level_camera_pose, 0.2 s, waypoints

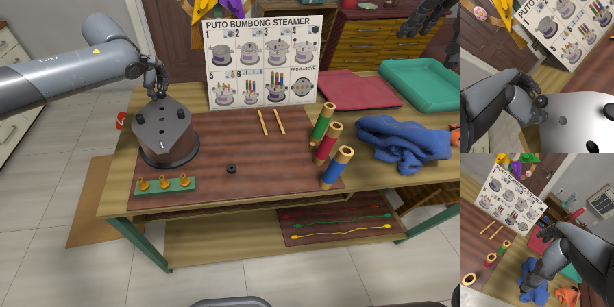R 352 167 391, 0 100 0, -6 0 100, 96, tips 17 -13 122, 29 106 124, 6 107 125, -18 107 121. L -221 382 563, -1 100 0, -19 0 -98, 40, tips 17 -19 123, 26 -75 125, 6 -75 124, -15 -75 121. Camera 1328, 0 77 64, 100 0 0
R588542348500600500494500600096t500500500i500500500m500500500r500500500 L445595391499600500481500402040t500500500i500500500m500500500r500500500

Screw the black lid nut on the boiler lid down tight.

L445595391499600500518500402040i500501500
